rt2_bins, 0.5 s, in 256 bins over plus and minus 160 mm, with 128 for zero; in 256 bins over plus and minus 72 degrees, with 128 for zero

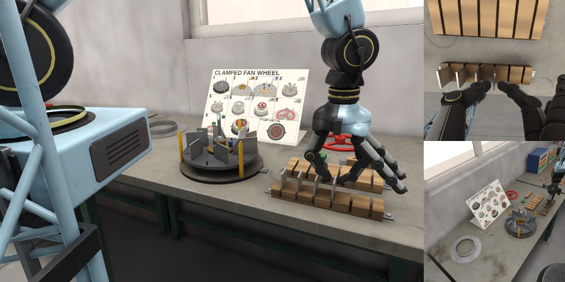R 392 -455 84, 1 0 -100, -20 -98 0, 13, tips 0 -19 176, 30 125 157, 0 17 178, -30 123 158. Base. Camera -235 -378 400, 88 31 -35, 31 -95 -6

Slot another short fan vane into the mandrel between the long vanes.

0 128 128 123 128 128 128 234 128 128 128 128 128 128 128 128 128 128 128 128 128 128 128
